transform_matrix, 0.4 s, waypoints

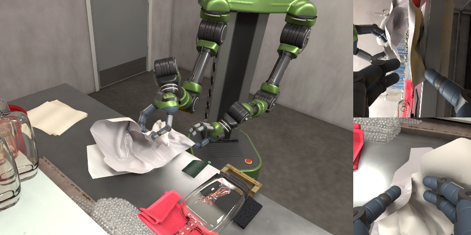R 648 -547 882, 49 -53 -69, -59 -78 18, 30, tips 0 -24 145, 12 23 147, -12 23 147. L 561 -373 782, 39 -92 3, 1 -2 -100, 35, tips 0 27 146, 12 -25 146, -12 -25 147. Camera 1350 -570 1403, -83 13 -55, 11 99 7
right matrix: 0.637 -0.595 0.491 0.648 -0.326 -0.784 -0.528 -0.547 0.699 0.176 -0.693 0.882; gripper: 0.030; thumb: 0.000 -0.024 0.145; index: 0.012 0.023 0.147; middle: -0.012 0.023 0.147
left matrix: -0.919 0.014 0.394 0.561 -0.394 -0.023 -0.919 -0.373 -0.004 -1.000 0.027 0.782; gripper: 0.035; thumb: 0.000 0.027 0.146; index: 0.012 -0.025 0.146; middle: -0.012 -0.025 0.147

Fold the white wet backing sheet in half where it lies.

right matrix: 0.636 -0.595 0.491 0.648 -0.326 -0.784 -0.528 -0.547 0.699 0.176 -0.693 0.882; gripper: 0.031; middle: -0.012 0.024 0.147
left matrix: -0.943 0.047 0.329 0.601 -0.333 -0.133 -0.934 -0.413 0.000 -0.990 0.141 0.827; thumb: 0.000 0.026 0.146; middle: -0.012 -0.026 0.147
